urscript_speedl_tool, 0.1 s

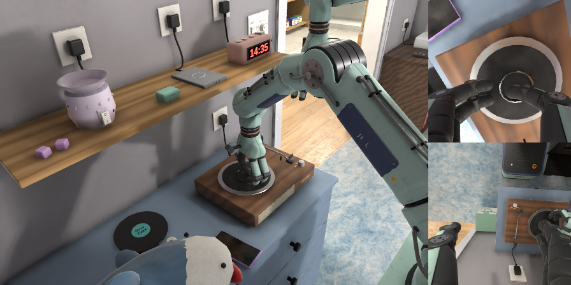R 306 460 1061, 0 100 0, -70 0 -71, 152, tips 0 -92 177, 15 90 178, -15 90 178. L 76 713 891, 0 100 0, -45 0 89, 20, tips 0 22 158, 15 -21 160, -15 -21 160. Camera 802, -4 53 85, 100 7 0

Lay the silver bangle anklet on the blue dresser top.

speedl(in_tool([0.000, 0.000, 0.000, 0.00, 0.00, 0.00]), a=5) # right
rq_move(0) # right
set_thumb([0.000, 0.000, 0.000]) # right
set_index([0.000, 0.000, 0.000]) # right
set_middle([0.000, 0.000, 0.000]) # right
speedl(in_tool([0.000, 0.000, 0.000, 0.00, 0.00, 0.00]), a=5) # left
rq_move(220) # left
set_thumb([0.000, 0.000, 0.000]) # left
set_index([0.000, 0.000, 0.000]) # left
set_middle([0.000, 0.000, 0.000]) # left
